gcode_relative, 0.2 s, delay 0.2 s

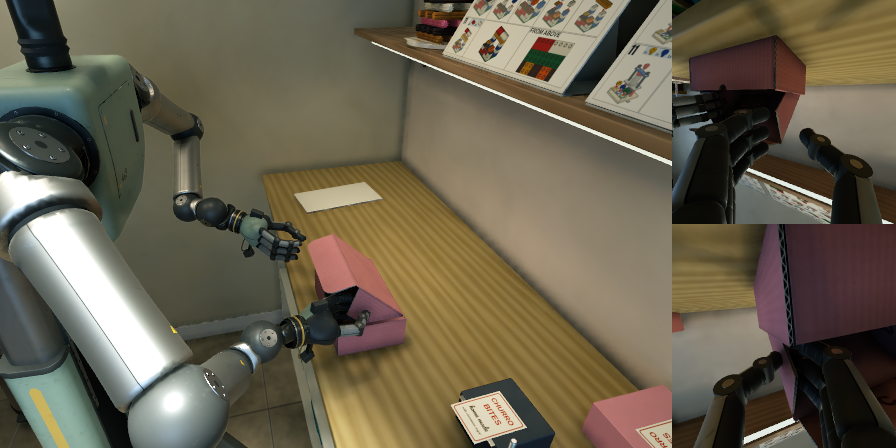R 544 -111 109, 90 40 -20, -40 92 3, 0, tips 0 -10 144, 23 7 146, 0 6 147, -23 6 146. L 436 146 135, 88 -37 -28, 40 91 5, 34, tips 0 27 145, 23 -25 147, 0 -25 146, -23 -25 147. Base. Camera 363 -781 730, 16 85 -50, 98 -19 0

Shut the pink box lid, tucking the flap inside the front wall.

T2 G91 G1 X10.7 Y-1.3 Z22.5 A5.4 B3.8 C-7.4 S34.7
